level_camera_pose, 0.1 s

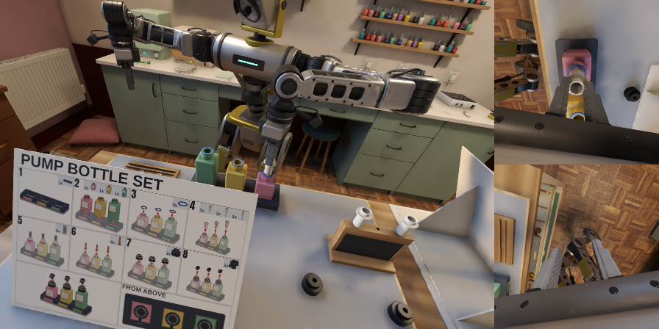R -381 309 799, 0 100 0, -37 0 93, 45. L 107 357 491, 1 100 -1, -39 0 -92, 21. Base. Camera 533, 7 62 78, 99 -11 0
R405577450500600500463500593045 L527589373501600499461500408021 B500500500

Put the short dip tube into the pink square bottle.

L527591373501600499461500408018
